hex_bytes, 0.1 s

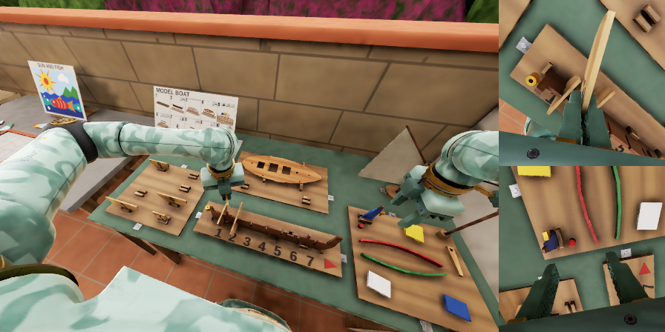R 397 402 207, 0 100 0, -28 0 -96, 55. L -73 452 289, -1 100 0, 98 1 20, 4. Base. Head 17 47. Camera 571, 0 73 68, 100 0 0

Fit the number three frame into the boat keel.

80080080080080080080675C87F80E8097F58E9FF5800800800800800
